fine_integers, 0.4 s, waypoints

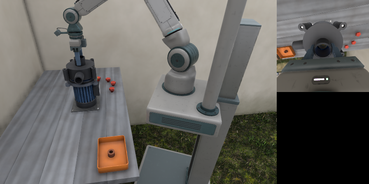R 584 40 1036, 0 0 -100, 38 -93 0, 56. Base. Camera 33 814 1401, 24 -82 -52, -96 -29 2
58447,3979,103631,-30794,-6030,31,5571,0,0,0

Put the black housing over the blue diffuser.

58451,3998,102721,-30784,-6030,24,4631,1,0,-2
